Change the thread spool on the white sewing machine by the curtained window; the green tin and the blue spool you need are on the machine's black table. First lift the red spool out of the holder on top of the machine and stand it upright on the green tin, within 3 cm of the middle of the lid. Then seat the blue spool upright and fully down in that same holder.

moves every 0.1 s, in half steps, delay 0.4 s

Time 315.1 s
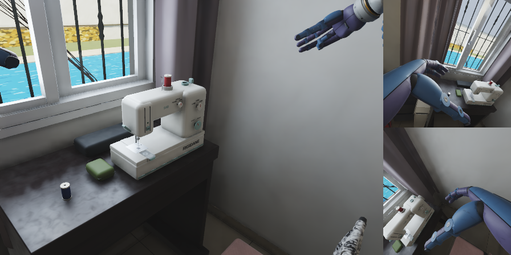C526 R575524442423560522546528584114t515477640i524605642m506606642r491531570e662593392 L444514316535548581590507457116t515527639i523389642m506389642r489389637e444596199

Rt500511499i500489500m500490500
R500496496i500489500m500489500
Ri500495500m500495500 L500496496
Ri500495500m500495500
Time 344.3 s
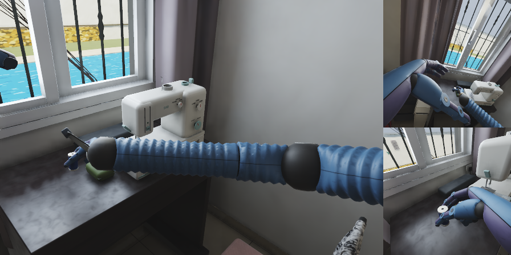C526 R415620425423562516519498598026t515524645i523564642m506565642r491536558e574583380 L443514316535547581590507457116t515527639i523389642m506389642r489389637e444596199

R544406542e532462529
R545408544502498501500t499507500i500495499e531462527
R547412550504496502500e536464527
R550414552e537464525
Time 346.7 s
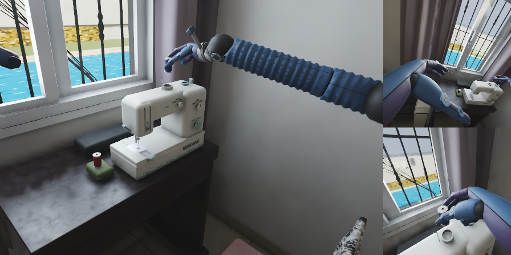C526 R481559498419557514504482598026t514524645i524564642m506565643r491536558e630552408 L444514317535548581590507457116t515527639i523389642m506389642r489389637e444596199

hold
R499494493
hold
hold
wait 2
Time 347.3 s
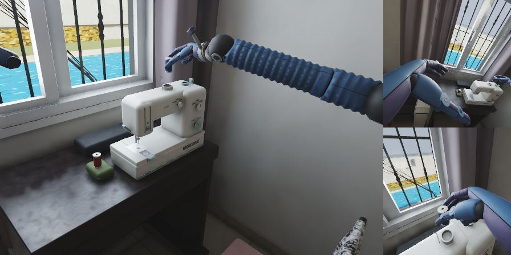C526 R481559498419557515505481598026t514524645i524564642m506565643r491536558e631553408 L444514317535548581590507457116t515527639i523389642m506389642r489389637e444596199

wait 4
R500514496498500499500
R500534496
R500548496498500499500
R500550496
R500538496e490516497
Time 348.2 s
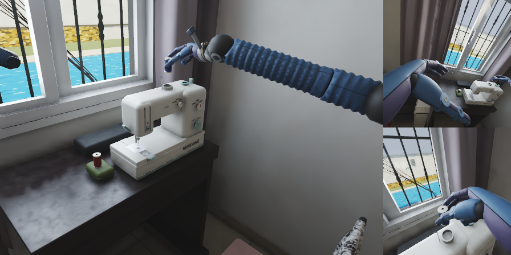C526 R481559498419557515505481598026t514524645i524564642m506565643r491536558e631553408 L444514317535548581590507457116t515527639i523389642m506389642r489389637e444596199

R500524496
R500510496
R500510496
R502508496
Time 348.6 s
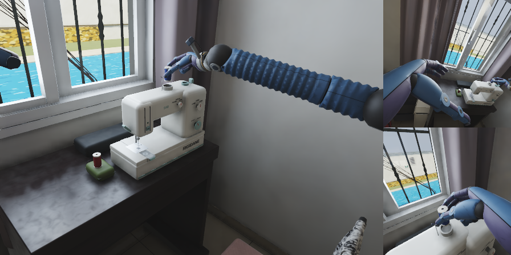C526 R481569497419557514504483598026t514524645i524564642m506565643r491536558e630557407 L444514317535548581590507457116t515527639i523389642m506389642r489389637e444596199

R501506498
R501502498
R500498496
hold
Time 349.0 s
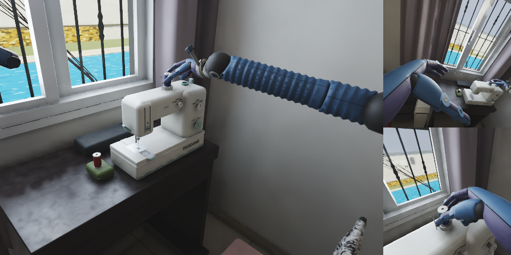C526 R481573497419557514504483598026t514524645i524564642m506565643r491536558e631559407 L444514317535548581590507457116t515527639i523389642m506389642r489389637e444596199

hold
hold
Rt500504500i499497499m500498499
Rt500499500i500499500m500499500
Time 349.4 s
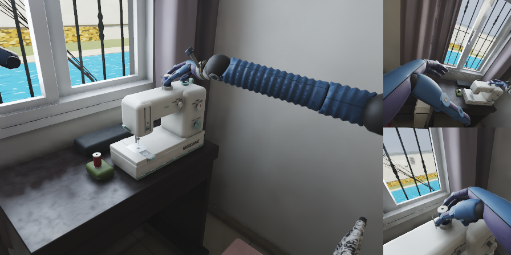C526 R481575497419557514504483598026t515524645i524564642m506565643r491536558e631559407 L444514317535548581590507457116t515527639i523389642m506389642r489389637e444596199

Ri500501500m500501500
Rt500499500
Rt500499500i500501500m500501500
Ri500501500m500501500
Rt500494500i500505500m500505500r500500501
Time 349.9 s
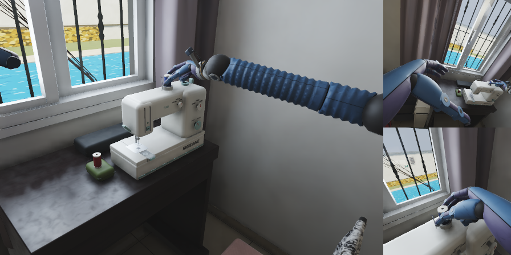C526 R481575497419557514504483598027t515523645i524565642m506566643r491536558e631559407 L444514317535548581590507457116t515527639i523389642m506389642r489389637e444596199

Rt500490499i500507499m500507499r500498506
Ri500505499m500504499r501496508
Rr500496508
Rr500498506
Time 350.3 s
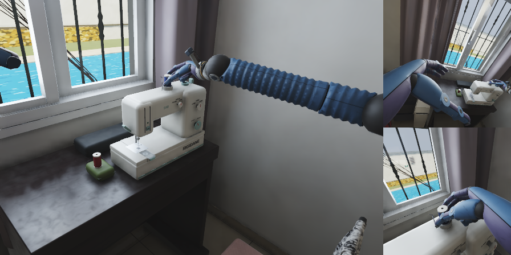C526 R481575497419558514504483598031t515521645i524567643m506567643r491536558e631560407 L444514317535548581590507457116t515527639i523389642m506389642r489389637e444596199

Rt500499500i500499501r500500504
R509490495
R521478493r500500502
R536460491r500500501
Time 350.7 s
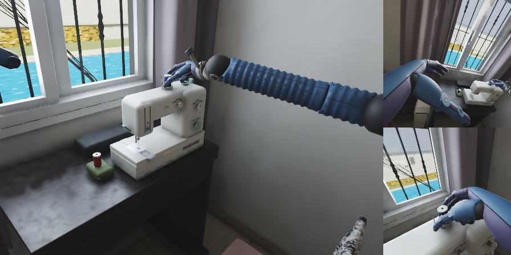C526 R481575497419557514504483598046t515512644i524573642m506572642r491532566e631560407 L444514317535548581590507457116t515527639i523389642m506389642r489389637e444596199

R547440485
R545426482e539470506
R533416478e528462507
R520420478
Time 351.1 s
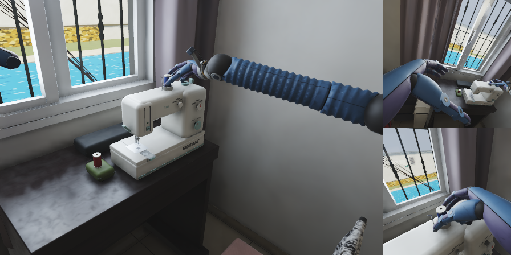C526 R483574497419558514505483598046t514511644i524572643m506572642r491532570e633559407 L444514317535548581590507457116t515527639i523389642m506389642r489389637e444596199

R512434481
R506456487
R504478493
hold
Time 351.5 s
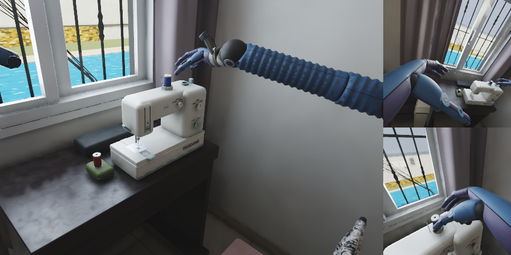C526 R492559494419557514505482598046t514511644i524572643m506572642r491531570e643553408 L444514316535548581590507457116t515527639i523389642m506389642r489389637e444596199

hold
hold
hold
hold
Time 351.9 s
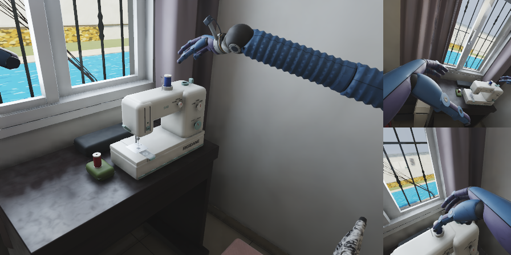C526 R493550492419558514505483598046t514511644i524572643m506572642r491531570e645550409 L444514317535548581590507457116t515527639i523389642m506389642r489389637e444596199

hold
R497496496
hold
hold
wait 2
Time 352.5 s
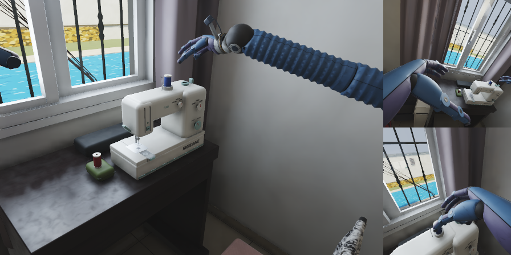C526 R494550492419557514504483598046t514511644i524572643m506572642r491531570e645550409 L444514317535548581590507457116t515527639i523389642m506389642r489389637e444596199

hold
hold
hold
hold
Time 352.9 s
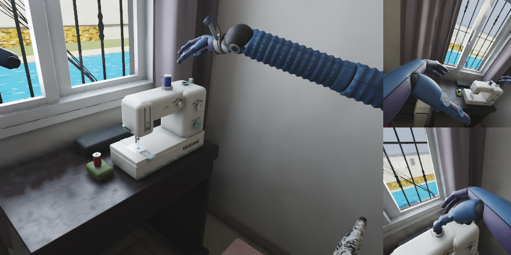C526 R493551492419557514504483598046t514511644i524572643m506572642r491531570e644550409 L444514317535548581590507457116t515527639i523389642m506389642r489389637e444596199

hold
hold
hold
hold
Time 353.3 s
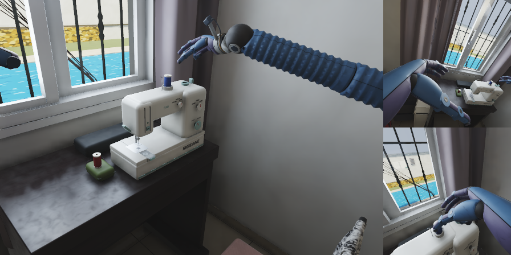C526 R493551492419557514504483598046t514511644i524572643m506572642r491531570e644550409 L444514317535548581590507457116t515527639i523389642m506389642r489389637e444596199

done
